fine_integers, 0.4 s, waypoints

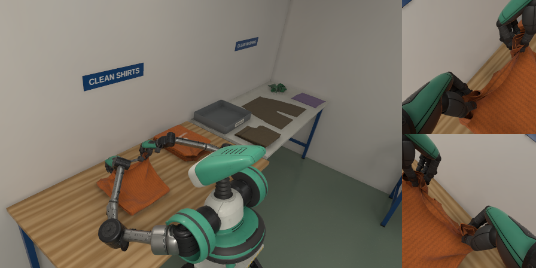R 688 -108 963, 24 10 -96, 91 33 26, 1, tips 16 36 126, 22 52 126, 5 52 126, -13 47 122, -27 49 109. L 686 78 964, 24 -9 -97, -91 32 -26, 1, tips 16 -35 125, 23 -51 126, 2 -51 126, -13 -48 122, -28 -49 109. Base. Camera -344 793 1964, 50 -70 -51, -76 -64 11
68754,-10812,96335,17125,24401,3382,92,1562,3560,12560,2187,5150,12604,511,5153,12567,-1253,4731,12157,-2722,4898,10931,68615,7801,96378,-17200,24278,-3185,149,1589,-3488,12544,2303,-5132,12591,181,-5141,12620,-1302,-4768,12201,-2780,-4913,10946,0,0,0

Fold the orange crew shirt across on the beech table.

68619,-10820,96449,17036,24367,3521,0,1937,7145,10862,1853,3138,11728,460,4308,12116,-1238,4662,12124,-2703,4953,10928,68477,7843,96427,-17150,24175,-3310,0,1897,-7064,10921,1832,-3110,11591,514,-4142,12118,-1294,-4737,12186,-2774,-4910,10946,2029,-27,-15
